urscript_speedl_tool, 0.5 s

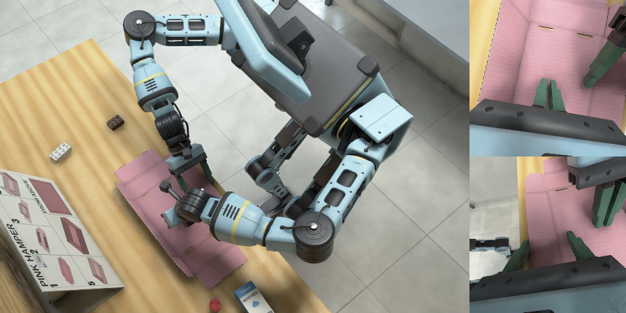R -104 1325 722, 39 72 -57, -78 -8 -63, 73. L -173 1328 632, -36 89 29, 77 11 62, 6. Base. Camera 2146, 0 85 53, 100 0 0

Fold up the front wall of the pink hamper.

speedl(in_tool([0.013, 0.010, -0.017, 0.00, 0.07, 0.01]), a=5) # right
rq_move(88) # right
speedl(in_tool([0.000, 0.000, 0.000, 0.00, 0.00, 0.00]), a=5) # left
rq_move(235) # left
set_base([0.000, 0.000, 0.000])
